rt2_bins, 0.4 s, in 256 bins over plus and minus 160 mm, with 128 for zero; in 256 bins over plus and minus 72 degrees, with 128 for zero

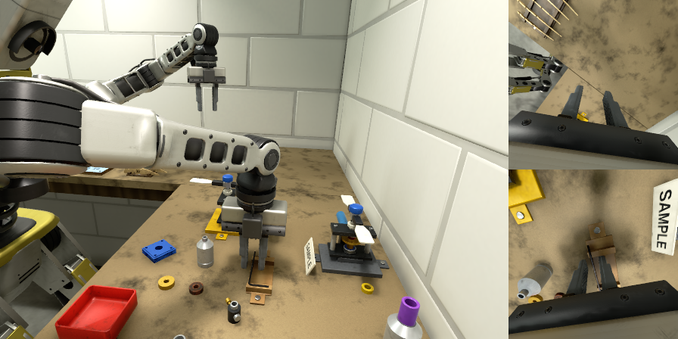R 535 -81 868, 0 0 -100, 100 -6 0, 21. L 353 386 1091, 0 0 -100, 92 40 0, 36. Base. Camera 553 -536 1210, -5 94 -33, 100 6 3

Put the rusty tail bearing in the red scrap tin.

0 128 128 137 128 128 128 204 128 128 128 128 128 128 171 128 128 128
